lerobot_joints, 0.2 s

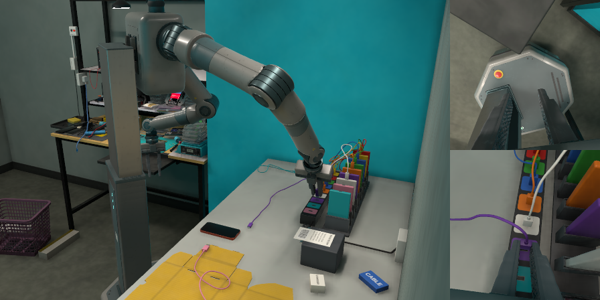R joints 60 74 -109 94 103 -12 -38, 517 -470 901, 42 36 -83, 64 -77 0, 16. L joints 40 -11 143 112 152 81 124, 85 328 736, -4 -23 -97, 99 -16 0, 40. Torso joints 938. Base. Camera -393 -1644 1605, 38 86 -35, 91 -41 0
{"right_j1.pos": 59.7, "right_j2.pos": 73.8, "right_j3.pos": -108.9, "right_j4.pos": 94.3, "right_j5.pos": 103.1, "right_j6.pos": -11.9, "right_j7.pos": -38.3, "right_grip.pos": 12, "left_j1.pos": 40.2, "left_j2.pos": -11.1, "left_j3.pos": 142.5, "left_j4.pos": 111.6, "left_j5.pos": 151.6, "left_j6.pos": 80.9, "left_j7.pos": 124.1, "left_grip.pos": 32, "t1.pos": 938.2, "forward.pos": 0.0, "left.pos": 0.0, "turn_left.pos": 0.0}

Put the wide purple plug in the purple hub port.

{"right_j1.pos": 58.2, "right_j2.pos": 73.2, "right_j3.pos": -108.0, "right_j4.pos": 93.4, "right_j5.pos": 104.6, "right_j6.pos": -11.3, "right_j7.pos": -40.0, "right_grip.pos": 0, "left_j1.pos": 40.2, "left_j2.pos": -11.1, "left_j3.pos": 142.5, "left_j4.pos": 111.6, "left_j5.pos": 151.6, "left_j6.pos": 80.9, "left_j7.pos": 124.1, "left_grip.pos": 32, "t1.pos": 938.2, "forward.pos": 0.0, "left.pos": 0.0, "turn_left.pos": 0.0}
